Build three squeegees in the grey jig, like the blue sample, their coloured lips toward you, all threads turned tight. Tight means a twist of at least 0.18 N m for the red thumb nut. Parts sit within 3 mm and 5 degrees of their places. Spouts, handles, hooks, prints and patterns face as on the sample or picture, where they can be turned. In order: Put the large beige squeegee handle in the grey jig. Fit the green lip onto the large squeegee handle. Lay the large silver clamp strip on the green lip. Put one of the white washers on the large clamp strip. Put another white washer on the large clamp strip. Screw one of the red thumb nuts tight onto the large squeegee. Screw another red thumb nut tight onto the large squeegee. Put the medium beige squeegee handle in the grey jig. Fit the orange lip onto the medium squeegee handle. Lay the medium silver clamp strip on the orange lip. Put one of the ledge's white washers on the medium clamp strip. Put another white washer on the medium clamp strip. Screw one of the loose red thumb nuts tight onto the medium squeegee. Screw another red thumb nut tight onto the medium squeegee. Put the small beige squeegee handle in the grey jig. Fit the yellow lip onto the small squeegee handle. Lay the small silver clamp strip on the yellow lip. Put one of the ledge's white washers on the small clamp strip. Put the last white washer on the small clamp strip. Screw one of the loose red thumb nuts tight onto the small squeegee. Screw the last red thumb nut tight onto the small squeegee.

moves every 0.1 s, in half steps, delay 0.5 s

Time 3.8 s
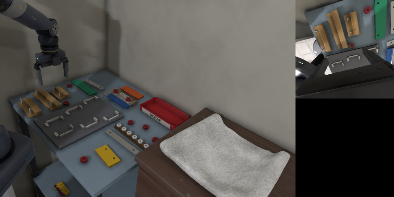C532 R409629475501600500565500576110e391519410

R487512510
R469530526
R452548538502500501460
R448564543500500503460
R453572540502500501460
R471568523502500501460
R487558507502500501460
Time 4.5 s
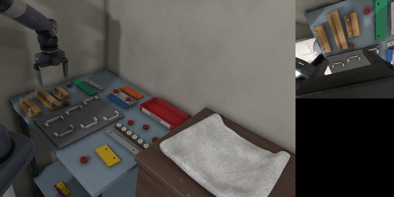C532 R407631476501600500566500575110e391520414

R497538500502500501463
R501516498
R501504498500500500500
hold
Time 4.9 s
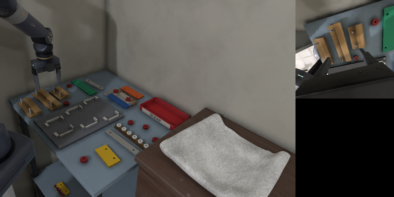C532 R396645485500600500566500576082e389527427

hold
hold
R501502498
R501508498
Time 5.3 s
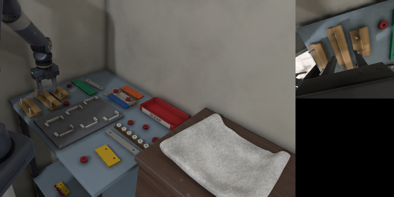C532 R395652486500600500566500575046e390529431

R501518498
R500526500
R500532500
R500530500
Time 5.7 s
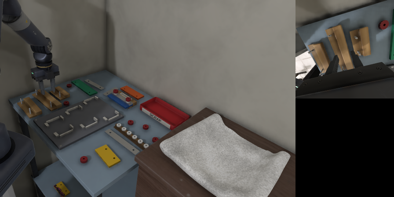C532 R395653486500600500566500575041e389529431

R501522498
R501510498500500500460
hold
hold
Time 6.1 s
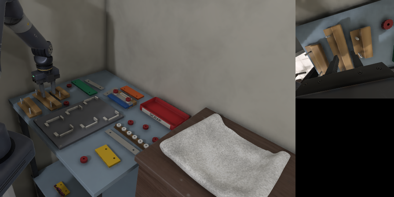C532 R395658486500600500566500575041e390532435

hold
hold
R501490498
R504480498
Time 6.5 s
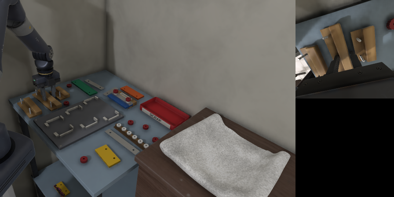C532 R395661486500600500566500575029e390534437

R517456495
R536436493
R568436488
R596448485500502500500
R612470482
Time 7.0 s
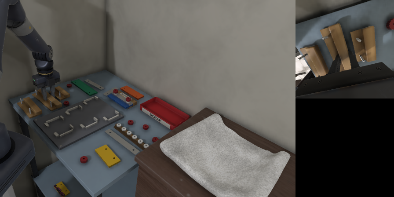C532 R395660486500600500566500575028e390533436

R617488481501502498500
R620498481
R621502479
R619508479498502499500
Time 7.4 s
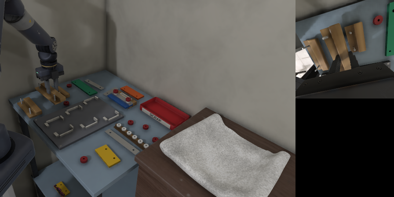C532 R406648484499600500566500575028e395527427

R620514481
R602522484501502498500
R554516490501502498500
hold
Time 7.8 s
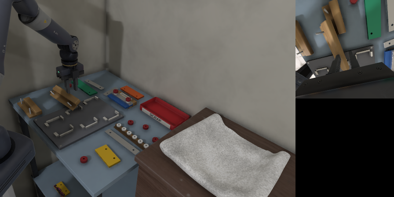C532 R432645480499600501567500575029e407528425

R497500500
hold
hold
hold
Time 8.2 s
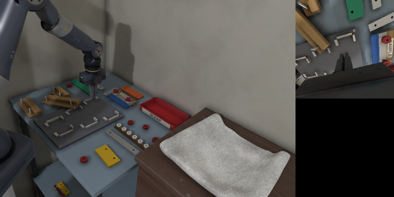C532 R455649476499600501568500573000e418533426

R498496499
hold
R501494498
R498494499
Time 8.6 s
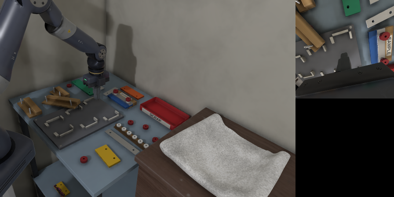C532 R455649477500600501568499573000e418533426

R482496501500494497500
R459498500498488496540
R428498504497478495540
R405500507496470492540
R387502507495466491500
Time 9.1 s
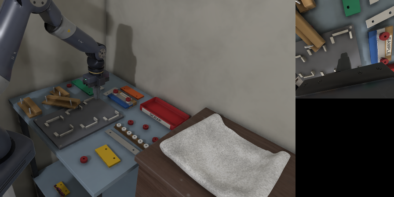C532 R455648477500600501568499573000e417533426

R385502506493466489500
R393506507493468489500
R408510506495472493500
R439510503495480496500
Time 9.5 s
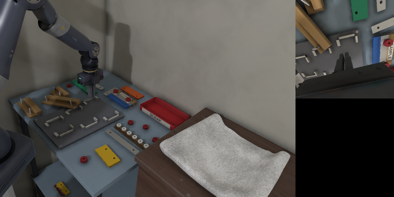C532 R444648478504600499558499581015e409530426

R469504501498490499500
R487500500500496500500
hold
R501500498
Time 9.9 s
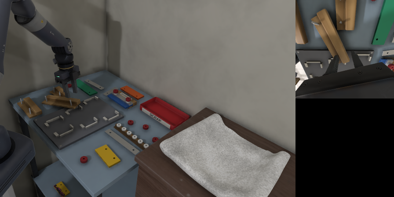C532 R420650479513599496537499593041e396528428

hold
hold
R501504498
R502512501
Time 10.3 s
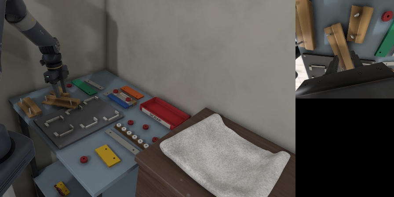C532 R413651480514599496530500595041e394528429

R502526501
R502534501
R501528498
R501516498500500500460
R500506497
hold
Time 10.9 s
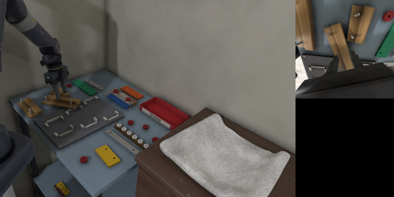C532 R414653480514599496530500595041e394529431

hold
hold
R501492498
R503482500
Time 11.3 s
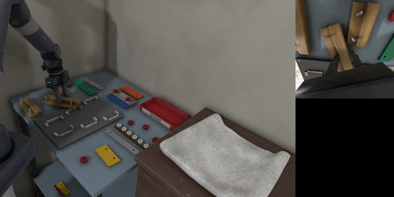C532 R414658480514599496530500595033e395532434

R514460498502504501500
R531444496500508503500
R560448492503516505500
R587462490505522507500
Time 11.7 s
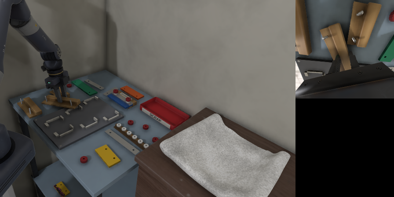C532 R414658480514599496530500595028e395531434

R604480488505526507500
R608494489505528507500
R610506490505530507500
R611516489505530507500
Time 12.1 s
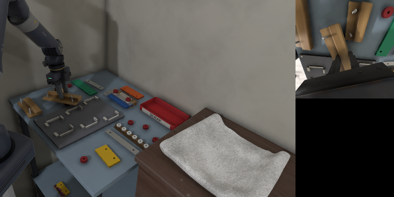C532 R418649480512599496534500594028e398527427

R600526490505526507500
R584530490503522505500
R556522491502514504500
R528508494502506501500
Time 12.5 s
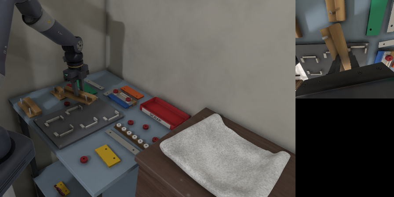C532 R441646478506600498552499585028e410530425

R510500497
R501498498500502500500
hold
hold
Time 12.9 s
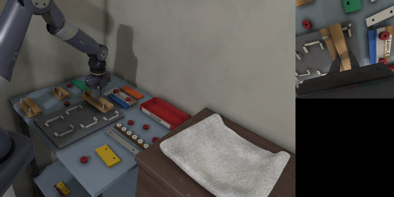C532 R461652475500600500567500574028e422536427

hold
hold
R497498500
hold
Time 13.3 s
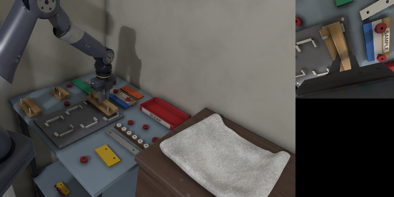C532 R464652475500600501569500573028e423537427

R497498500
hold
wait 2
R500498497
R499498494498500499500
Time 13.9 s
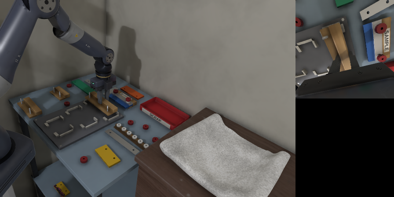C532 R463652475500600501569500573028e423537427

R499498494
R498498496498500499500
R498502496
R500506497
R500510497
R500512497
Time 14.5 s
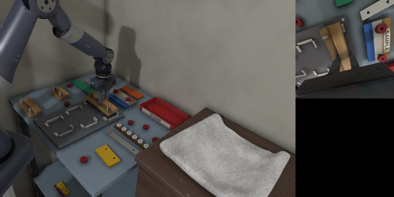C532 R463652475500600500569500573028e422536427

R500510500
R503506502
R502506501
R500508500
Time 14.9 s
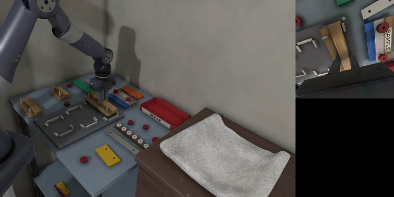C532 R463653475501600499569500573028e423537428

R498510499
R500510497
hold
R498500499
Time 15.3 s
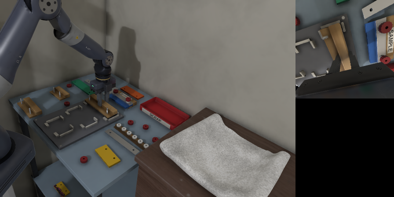C532 R463656475501600499569500573028e424538429

R498498499
hold
R500500497500500500510
R498500499500500500509
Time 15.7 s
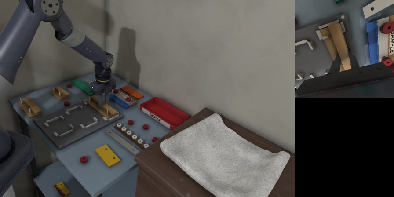C532 R463658475501600499569500573028e424539429

hold
R500498500
R501496498
R500488497
R496478502
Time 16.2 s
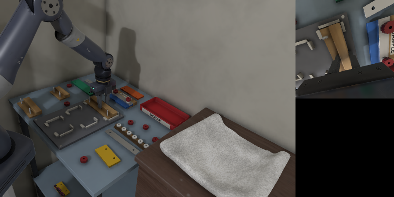C532 R463658475501600499569500573038e424539430

R488462516
R475450534500500500524
R454460561
R437480583
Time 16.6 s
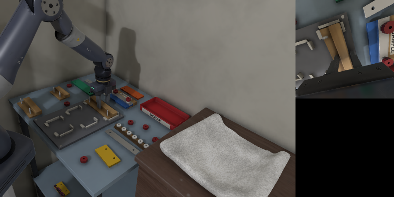C532 R463657475501600499569500573037e424539429

R431496596502500501500
R428500601
R426502600
R427504598
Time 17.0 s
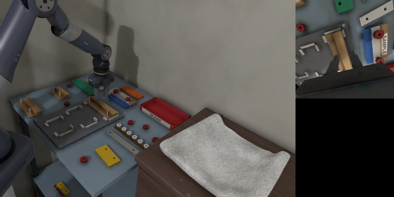C532 R458649482501600499569500573049e419536430

R434514593
R443522578
R462518551
R478508528
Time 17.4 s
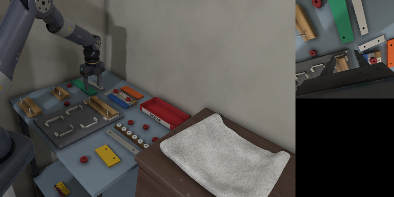C532 R442648504500600500569500573061e412542441

R493500509
hold
hold
hold
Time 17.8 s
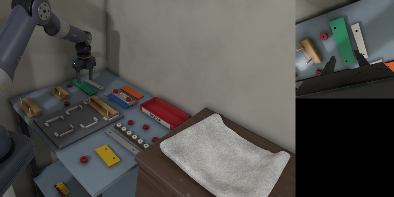C532 R430652521500600499569500573061e407551451

hold
hold
R502498497
hold
hold
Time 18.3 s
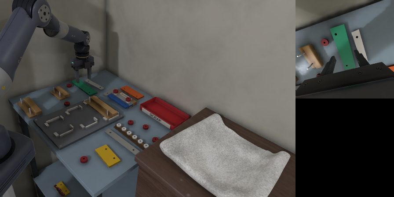C532 R429652522500600500569500573061e406552452

hold
R500502497
R500508497
R501520498
R501530498
R501536498
R500536497
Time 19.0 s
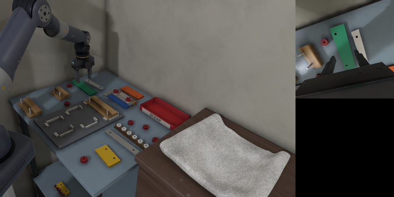C532 R429652522500600500569500573061e407552452

R500524497
R498512499502500501460
R498504499502500501460
R501500498500500500460
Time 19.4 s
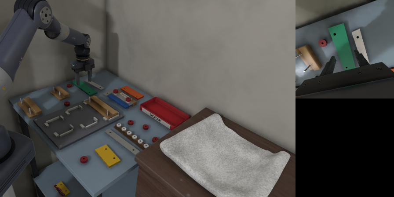C532 R429658522500600500569500573061e407555454

R501498498500500500460
R501498498500500500490
R500498497501500498490
R500496497501500498490
